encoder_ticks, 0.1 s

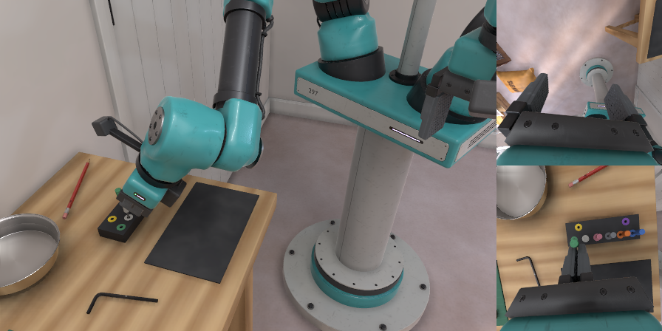R joints -25 69 70 -59 66 117, 784 -2 76, 26 -49 -83, -85 -53 5, 2. L joints 1 19 98 -22 64 9, 572 387 293, 0 0 -100, 0 -100 0, 94. Camera 982 490 538, -53 -59 -61, -74 67 0
1767,2829,2847,1371,2795,3380,2,2057,2267,3166,1793,2776,2155,94

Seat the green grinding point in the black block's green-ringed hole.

1771,2851,2838,1293,2816,3459,0,2057,2267,3166,1793,2776,2155,94
